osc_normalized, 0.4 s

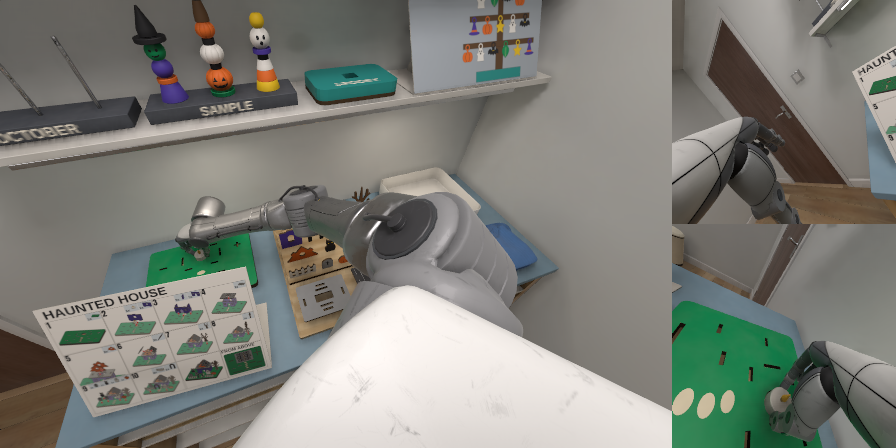R 784 -272 842, 1 -1 -100, 93 38 1, 19, tips 14 25 134, 17 72 135, 7 48 68, -11 47 60. L 520 355 1042, 46 0 -89, -89 0 -46, 104, tips 9 10 133, 25 -112 135, 6 -113 135, -11 -113 131. Base. Head -58 47. Camera 97 -67 1570, 36 -58 -73, -85 -53 0

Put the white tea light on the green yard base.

[0.001, 0.005, -0.024, -0.005, -0.018, 0.000, 0.93, 0.000, 0.000, 0.000, 0.000, 0.000, 0.000, 0.000, 0.000, 0.000, 0.000, 0.000, 0.000, 0.000, 0.000, 0.000, 0.000, 0.000, 0.000, -1.00, 0.000, 0.000, 0.000, 0.000, 0.000, 0.000, 0.000, 0.000, 0.000, 0.000, 0.000, 0.000, 0.000, 0.000, 0.000, 0.000, 0.000]
